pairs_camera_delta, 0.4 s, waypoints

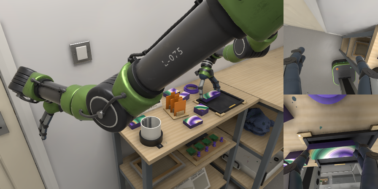R 377 -8 1171, 23 95 23, 83 -31 47, 112, tips 0 -64 146, 12 65 147, -12 66 148. L -298 117 789, -6 79 61, 77 -35 53, 126, tips 0 75 145, 12 -74 147, -12 -74 147. Base. Camera 633, -3 -87 -50

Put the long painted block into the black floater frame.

R: position x=-2 y=+5 z=+3 rotation rx=+0.7 ry=-0.2 rz=-0.1 grip=-15 thumb thumb_x=+0 thumb_y=+38 thumb_z=+1 index index_x=+0 index_y=-32 index_z=+2 middle middle_x=+0 middle_y=-33 middle_z=+2 | L: position x=+0 y=+0 z=+0 rotation rx=+0.1 ry=+0.0 rz=+0.0 | base forward=+0 left=+1 turn_left=+0.0
